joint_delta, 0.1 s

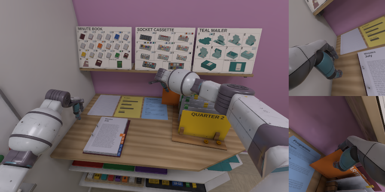R joints 80 47 -76 59 27 -66 56, 882 -623 178, -3 -39 -92, 81 -55 20, 13, tips 22 41 153, 34 74 154, 9 75 155. L joints 60 14 -37 72 25 -69 19, 897 65 158, 6 -2 -100, -98 20 -6, 52, tips 21 -22 153, 30 -94 154, 6 -94 154. Torso joints 555. Base. Head -26 34. Camera 126 -38 734, 75 -36 -56, -44 -90 0

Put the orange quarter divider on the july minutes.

R460580534571525582564501t500500500i500500500m500500499 L500500500500500500500501t500500500i500500500m500500500 B500500500
